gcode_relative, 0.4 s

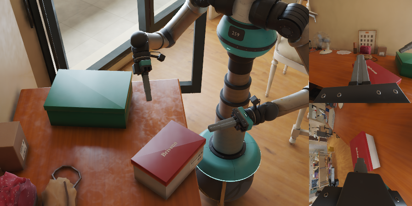R 427 -153 242, 50 59 -63, -25 -60 -76, 0. L 421 124 254, 87 -49 4, -50 -86 10, 0. Camera 1218 547 1236, -55 -47 -70, -63 78 -3

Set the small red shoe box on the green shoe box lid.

T1 G91 G1 X1.2 Y12.1 Z-13.7 A-8.1 B0.3 C11.9 S0.0
T2 G91 G1 X0.7 Y1.1 Z-16.0 A3.7 B7.1 C5.8 S0.5
